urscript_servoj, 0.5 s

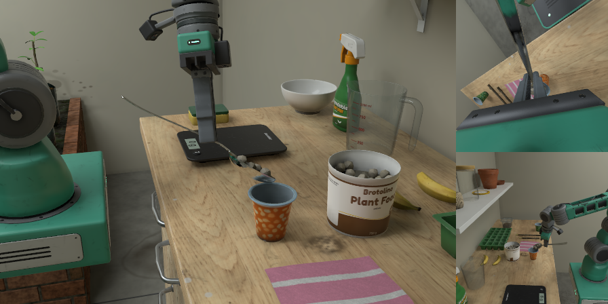R joints -10 -27 22 118 53 61 -20, 344 -113 1067, 0 -39 -92, 32 87 -37, 9. Torso joints 517. Camera 201 -785 1334, 23 89 -40, 97 -25 0
servoj([-0.1779, -0.4755, 0.3781, 2.0630, 0.9233, 1.0701, -0.3435])
rq_move(235)
set_torso([0.517])

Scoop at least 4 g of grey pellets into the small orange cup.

servoj([0.1958, -0.4158, 0.2683, 2.0408, 0.6895, 1.0437, -1.3753])
rq_move(255)
